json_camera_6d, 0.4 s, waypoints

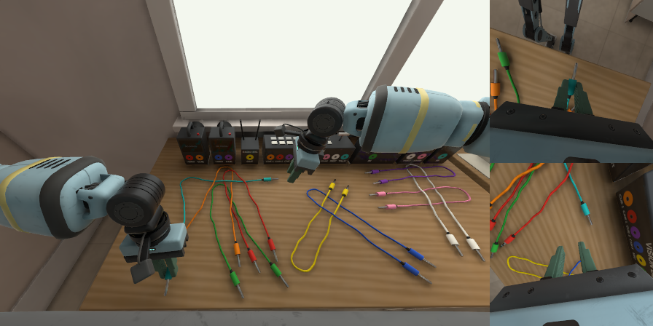R 146 37 518, -17 67 72, 17 -70 69, 27. L -176 249 381, 4 90 44, -99 8 -7, 13. Base. Head 0 46. Camera 504, 0 -70 -72
{"right": {"position": [0.146, 0.037, 0.518], "rotation": [-0.971, -0.241, -0.010, 0.167, -0.704, 0.691], "gripper": 0.027}, "left": {"position": [-0.176, 0.249, 0.381], "rotation": [0.094, 0.437, -0.894, -0.995, 0.080, -0.065], "gripper": 0.013}, "base": [0.000, 0.000, 0.000], "head": [0.000, 0.798]}

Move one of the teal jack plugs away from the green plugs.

{"right": {"position": [0.146, 0.037, 0.518], "rotation": [-0.971, -0.240, -0.009, 0.167, -0.704, 0.690], "gripper": 0.027}, "left": {"position": [-0.263, 0.257, 0.397], "rotation": [-0.137, 0.432, -0.892, -0.989, -0.106, 0.101], "gripper": 0.000}, "base": [0.000, 0.000, 0.000], "head": [0.000, 0.797]}
